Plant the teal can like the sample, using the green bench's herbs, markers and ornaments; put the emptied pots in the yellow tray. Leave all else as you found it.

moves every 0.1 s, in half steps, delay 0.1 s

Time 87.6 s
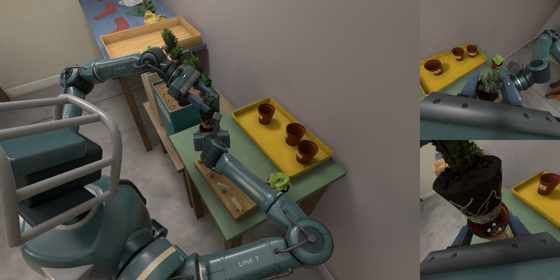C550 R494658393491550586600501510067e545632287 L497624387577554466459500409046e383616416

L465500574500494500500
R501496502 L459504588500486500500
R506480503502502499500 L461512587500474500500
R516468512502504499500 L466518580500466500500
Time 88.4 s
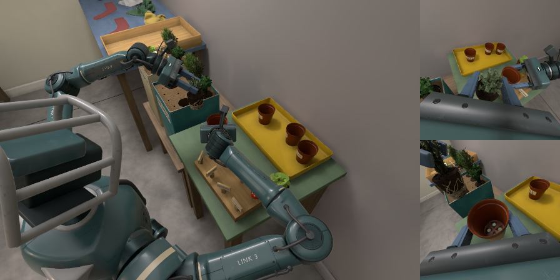C550 R503656399499550587600500501067e545630289 L484628418584554492490499400046e366621416

R582532551502526499500e495522525 L477518554500464500500
R582534551502524499500e493522529 L477520554500464500500
R580534552502524499500e490522533 L475520554500462500500
R583534553502526499500e485520540 L475520554500462500500
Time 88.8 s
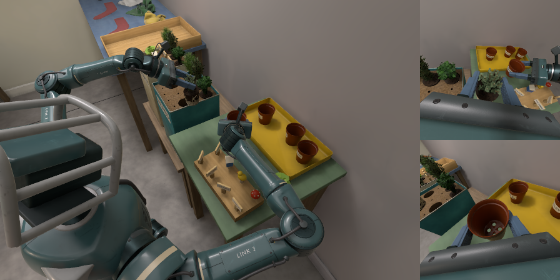C550 R521663410515549586598501482067e543635295 L479633431583554516519500402046e360619413

R580534552500526500500 L474520553500462500500
R573530547501522502500 L474520553500464500500
R558522537502518499500 L472518554500464500500
R544516526502514499500 L472520554500462500500
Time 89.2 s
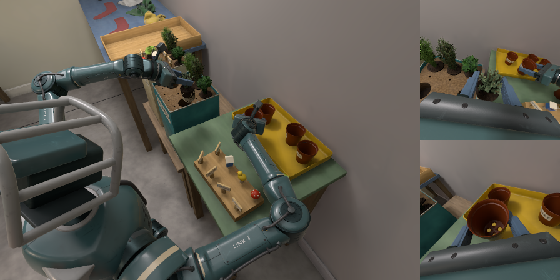C550 R539671421530549582593501464067e540640304 L473638443575554539546500411046e358619413

R524508514 L472526554500462500500e508494502
R506502503500502500500 L474530548500466500500
L481538533500476500500
L489544517500486500500
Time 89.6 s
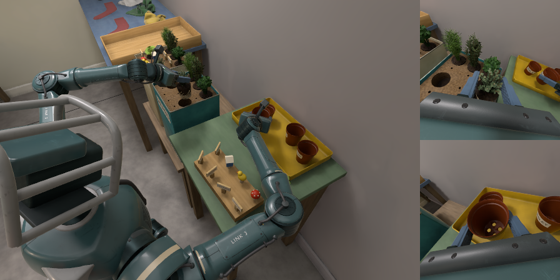C550 R545673424536549580591501459067e538641307 L468643455561554558569500428046e359619413

L496528505
hold
hold
hold
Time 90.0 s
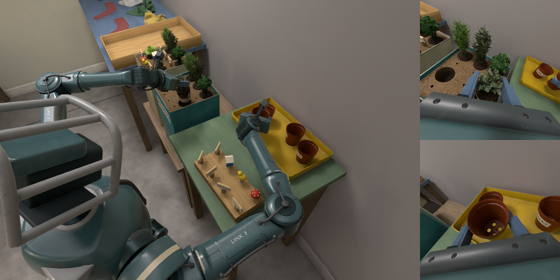C550 R545673424536549580591501459067e538641307 L466649457557554562573500432046e360621414

R500514500 L498508501
R500526500 L497516499
R500530500 L497520499
R500526500 L498518501
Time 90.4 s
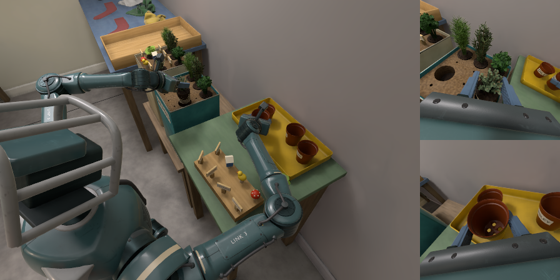C550 R545677424536549580591501458067e538643307 L466652457557554562573500432046e360622414

R500522500 L500522500
R500524500 L500530500
R500524500 L500536500501500502500
R500520500 L499540498e506506503
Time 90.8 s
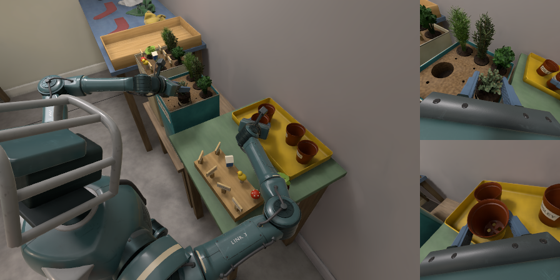C550 R545682424536549580591501459067e538646307 L466658458557554562573500432046e359624415

R500512500 L501540497
L500534500
L498522501
hold
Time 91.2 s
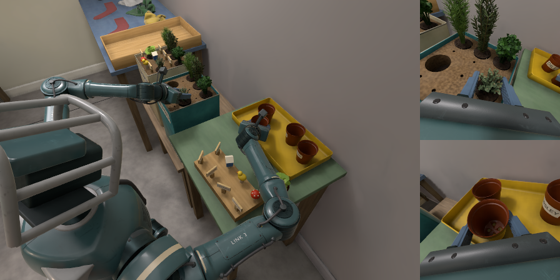C550 R545684424536549580591501459067e538648307 L466666458557554562573501432046e360626415

hold
hold
R500500500500500500516 L500500500500500500516
hold
hold
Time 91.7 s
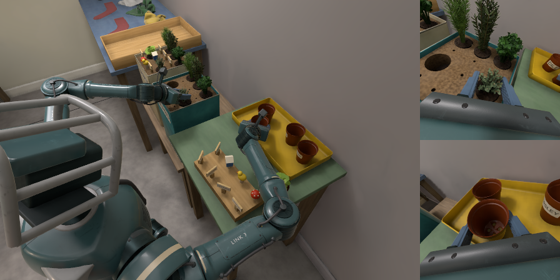C550 R545684424536549580591501459067e538648307 L466666458557554562573501432046e360627416

hold
hold
hold
R498478496500500500513 L494476494500500500517
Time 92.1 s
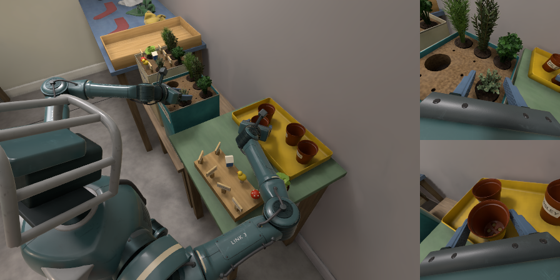C550 R545684424536549580591501459083e538648307 L466666457557554562573501432062e360627416

R498452492e507466492 L491450487
R500426487500496500500 L485426481
R501414481498492501500 L484412479e480466484
R502406478500486500500 L488408470500502500500
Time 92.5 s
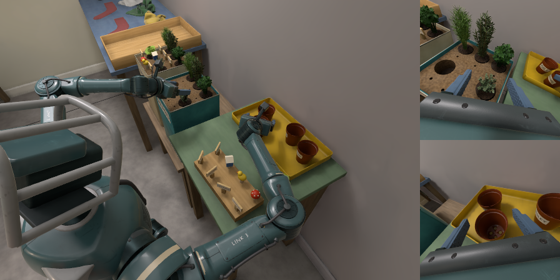C550 R545672422534549580592501460096e539642305 L463654454557554562573501432079e357624414

R508404477500480500500 L501414456500506500500
R512404475500478500500 L528448437498514501500
R512404475500476500500 L555484420500522500500
R512406475498476501500 L566510416500524500500e538482507
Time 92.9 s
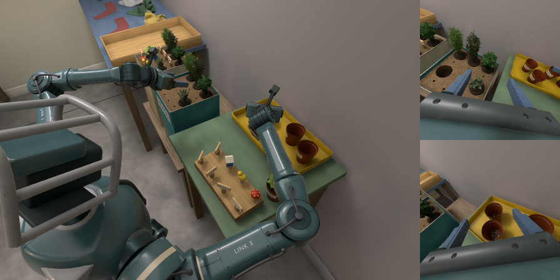C550 R547651417522549584597501474096e542631298 L466639443561554557568501426079e356618412

R511406474500476500500 L568520420499524498500e545482508
R510406472500474500500 L569522417499526498500e548486508
R511408474499474498500 L569522417500526500500e553492510
R511406474499476498500 L569522417500526500500e559492509
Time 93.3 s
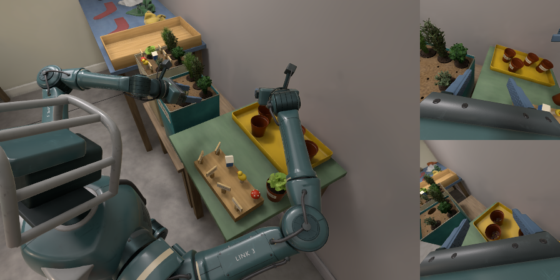C550 R550630411506550587600501493096e543625292 L481643424571554544552501415079e366614413

R509412475500478500500 L569522417499526498500e562492505
R507428480500480500500 L568522416499526498500e565494503
R507452487499486498500 L566522416500524500500e569496501
R503474494 L568522416500524500500e572498500
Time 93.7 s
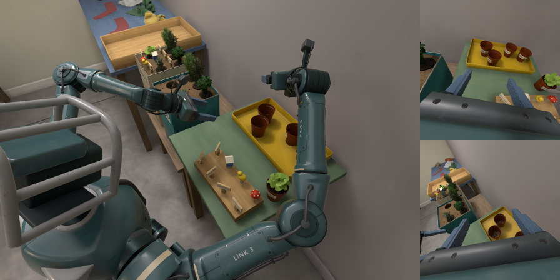C550 R552612406492550586600501508096e541620294 L496648405579554530535500406079e380612414

R501492497500498500500 L568522416500526500500e573502497
L566522416500526500500e573504492
L566522416499526498500e574508490
L566522416499524498500e574508485
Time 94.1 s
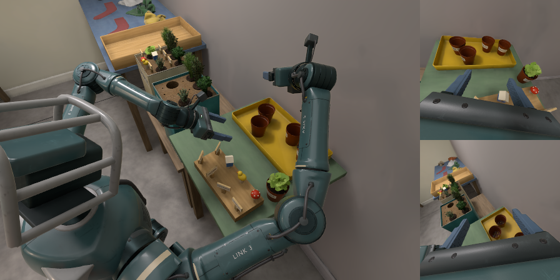C550 R552610405491550586599501510096e540619295 L511654386583554514516501401079e397612413

L565520417500524500500
L565522415500526500500
R500500500 L565522417499526498500e573514472
L562520421499524498500
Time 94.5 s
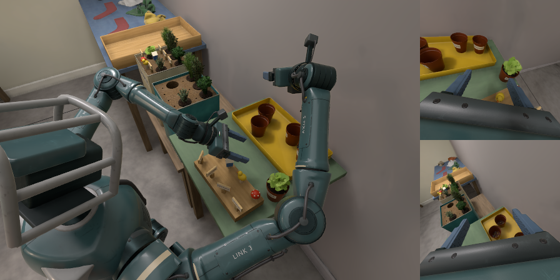C550 R552610405491550586599501510096e540619295 L525658367584554498497500400079e414615409

L560520422500524500500
L549516435500518500500
L534512454500512500500e537506476
L517506477499508498500e517500486
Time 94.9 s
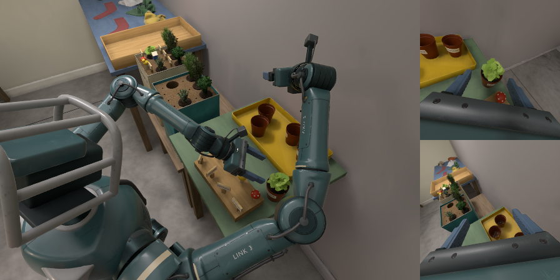C550 R552610405491550586599500510096e540619295 L537663351583554485482500402079e428618401

Le503498496
hold
hold
hold
hold
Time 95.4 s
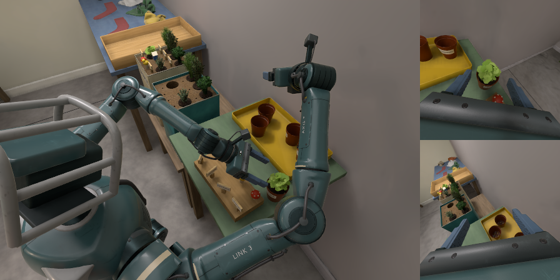C550 R552610405491550586599501510096e540619295 L538663349583554482479500402079e430618399

L517512498501500502496
L536526494
L545532491500500500496
L545532491500500500500
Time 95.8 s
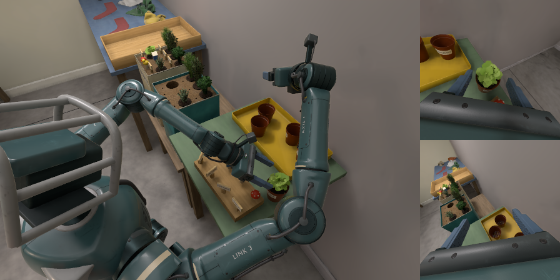C550 R552610405491550586599500510096e540619295 L543667348582554482479500402072e434620397

L541528492500500500496
L535524493
L520514496500500500496
hold
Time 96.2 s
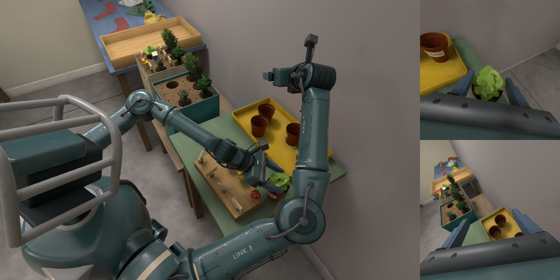C550 R552610405491550586599500510096e540619295 L551673346582554482479500402064e441625391

L499498503500500500496
hold
L500500500500500500496
hold
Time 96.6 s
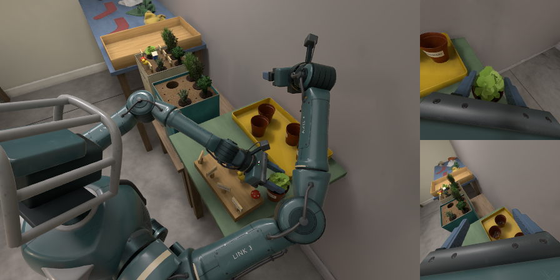C550 R552610405491550586599500510096e540619295 L552672347582554482479500402056e442626391

L500500500500500500496
L500500500
L500500500500500500496
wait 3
L500500500500500500506
hold
hold
L500476500
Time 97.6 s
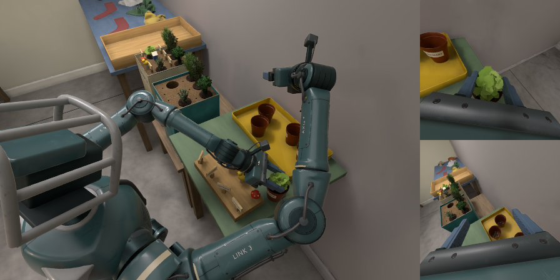C550 R552610405491550586599500510096e540619295 L552673347582554482479500402052e442626391

L500446500
L500418500e489452492
L496402502e485450494
L484402513e474456507
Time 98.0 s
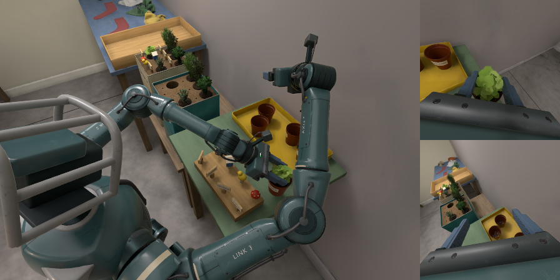C550 R552610405491550586599501510096e540619295 L552659347582555482479500402052e440620390

L469410526499502498500
L444438539499506498500
L427464553502510499500
L419480560500510500500
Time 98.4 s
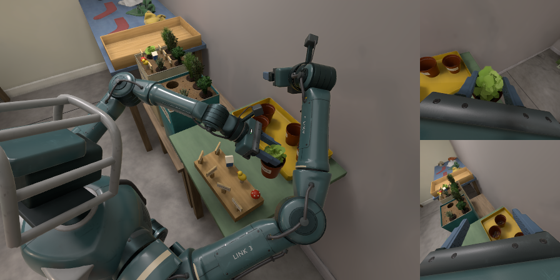C550 R552610405491550586599501510096e540619295 L542643353582554480476500403052e431612395

R496502497 L415488562500510500500
R483510484 L413490563500510500500
R467520468 L413488563500510500500
R449532452 L413490563500508500500
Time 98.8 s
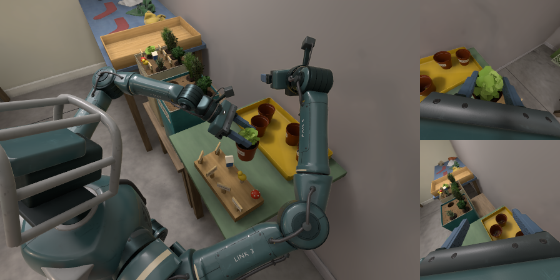C550 R549612403491550586599500510096e541620293 L524639367580554474469500405052e413615409

R436540441 L415490562500508500500
R428544434 L415490562500510500500e413530524
R427544432e511510424 L419490557500510500500
R428542434 L436492546500508500500
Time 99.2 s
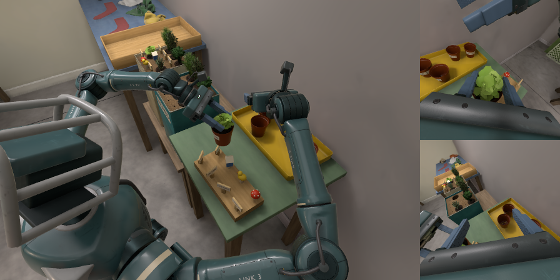C550 R535620390491550586600500510096e545624277 L505636381578553468462500407052e393622417

R428542434498500501500 L453496535
R428544434 L476500518
R425544433499500498500
R428542439
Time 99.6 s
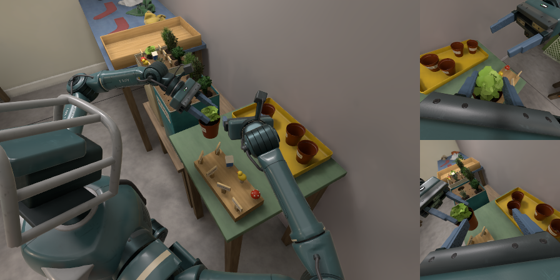C550 R518629376492549587600500509096e546626263 L496635387577553466460500408052e382626419

R427540449
R424532482
R427522517e501478552
R443514538 L499500503500502500500
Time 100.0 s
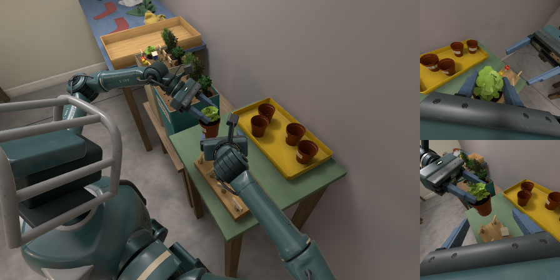C550 R502637369492549587600500510096e546627259 L497635387577554466460500408052e382626419

R464504538
R483500523
hold
hold
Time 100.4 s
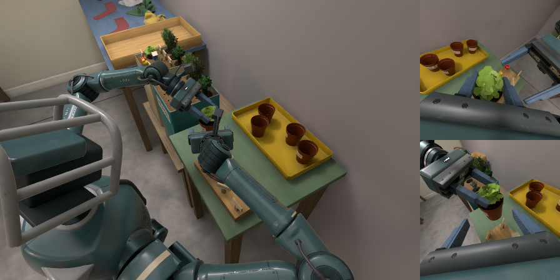C550 R494638375491550586600500510096e546623270 L497635388577554466459500409052e382626419

hold
L500500500
hold
R502502504500500500487
R502508517
R502514533
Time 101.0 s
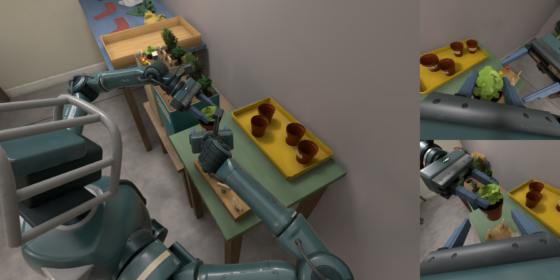C550 R495638376491549587600500510086e546624271 L497635387577554466459500409052e382626419

R503522544498500501500 L500500500
R501524547
R498524547
R496524543
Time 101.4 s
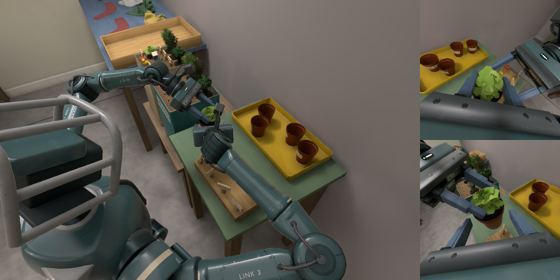C550 R495643386491550586599500510083e546625279 L497635387577554466459500409052e382626419

R497522536e493502533
R497518531
R496510518
hold
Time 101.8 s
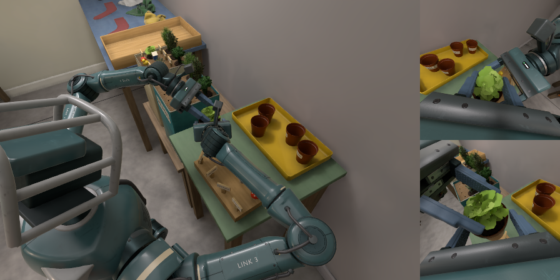C550 R494648393491550586599500510083e544626286 L497635387577554466459500409052e382626419

R502498499
hold
R500498500500500500481
hold
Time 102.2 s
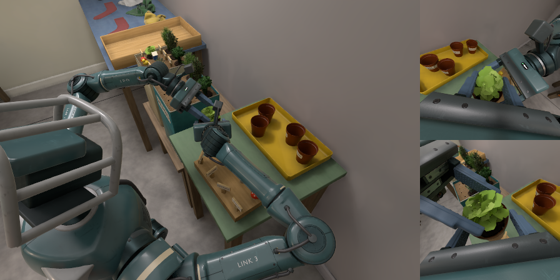C550 R495648393491550586599500510083e544627287 L497635387577554466459500409052e382626419

R500500500
hold
hold
hold
R500500500500500500494
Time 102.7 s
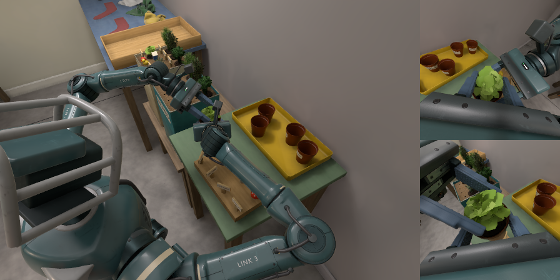C550 R494648393491550586599500510067e544627287 L497635387577553466459501409052e382626419

hold
R500502500
R502506499
R503510501
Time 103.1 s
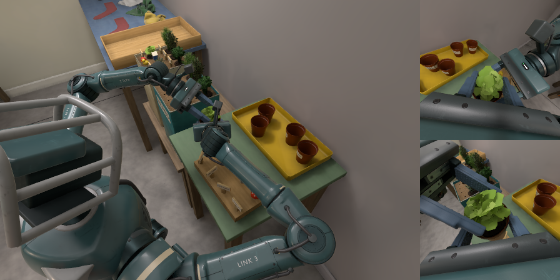C550 R494648393491550586599500510067e544627287 L497635387577554466459501409052e382626419

R501512502
R498510501
R497510499
R499508498
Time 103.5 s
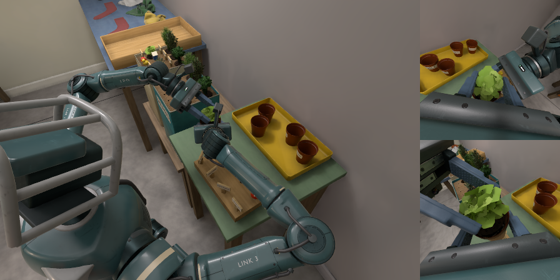C550 R495650394491550586599500510067e545628287 L497635387577554466459500409052e382626419

R500504500
hold
hold
hold
R500514500 L500486500
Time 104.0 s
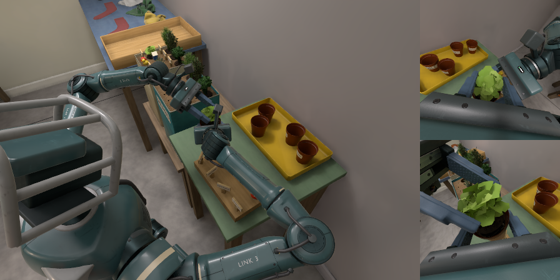C550 R495651394491550586599500510067e545629287 L497635387577554466459500409052e382626419

R500528500 L500472500
R500532500 L500466500
R499530498 L500466500
R499518498 L500466500
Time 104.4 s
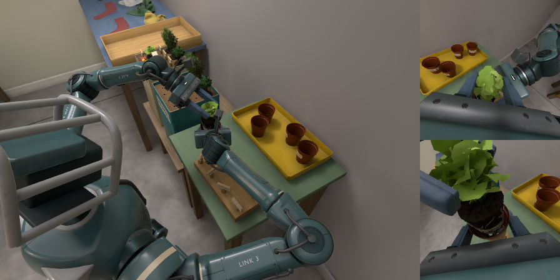C550 R494657394491550586599500510067e545632287 L497629387577554466459500409052e383624418

L500470500
L500482500
L500494500
hold
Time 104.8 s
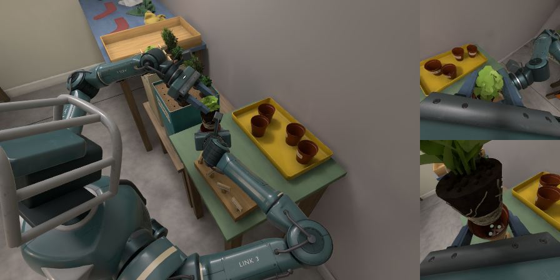C550 R494658393491550586599500510067e545633287 L497624387577554466459500409052e384622418

hold
hold
R522504504500506500500 L489492522
R549506507500514500500e504502486 L478482544
R576510511500518500500e505502479 L465476566498498501500
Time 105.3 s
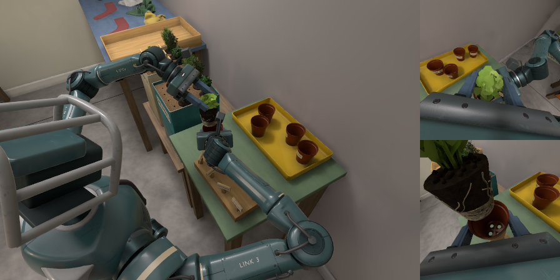C550 R498659394494550586600500507067e546634287 L495623391577554466459500409052e384622418

R593512511500522500500e506506477 L460476581500496500500
R601514514500524500500e506514478 L456484592500492500500
R602512513500526500500e505514484 L454496595501488502500
R604514512500526500500e502506487 L452504596501486502500
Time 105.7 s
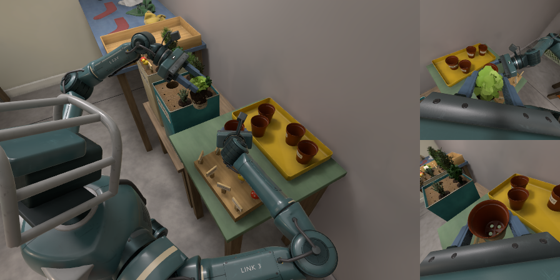C550 R519662396508550586600501490067e547635282 L487619409578554469463500407052e378624418

R604514512500526500500 L454510595500484500500
R602512513503526501500 L454512595500482500500e470510498
R604512512503526501500 L452514596501480502500e471502497
R599518510500524500500 L454516595499480503500e478504496
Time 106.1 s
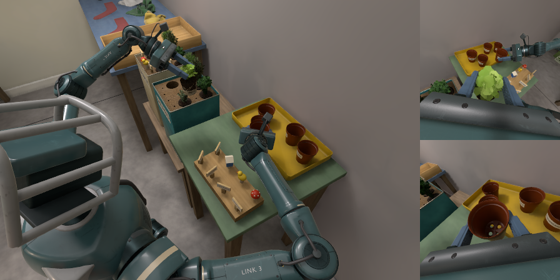C550 R542665398525550583596501471067e547637280 L476621431581554479475500403052e370627418

R590526511500522500500 L453516598499480503500
R558532507500514500500 L451514599501482502500
R522536502500506500500 L454512595500482500500
R507524501 L452514596500480500500
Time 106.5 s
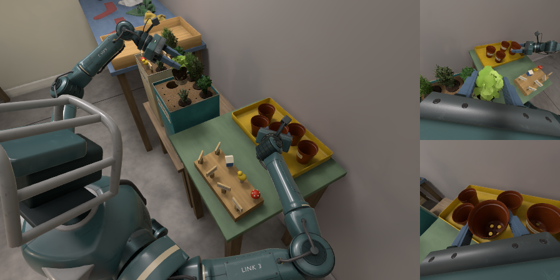C550 R558671400535550579591501458067e547640282 L466624453583555491489499401052e367628417

R501508502 L454514595501480502500
L454514595501482502500
R499500498 L455516593501482502500
L457530585501482502500
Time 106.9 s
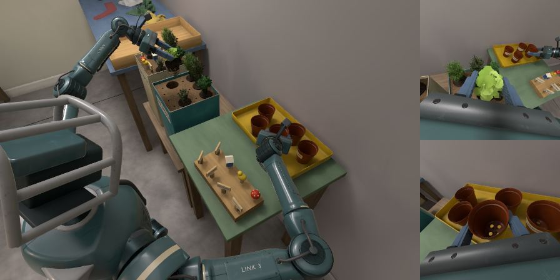C550 R558673400536550579591501458067e547642283 L456627475583556503504499400052e369628418

L464548572500486500500
L477568546500490500500
L490578524
L497568506
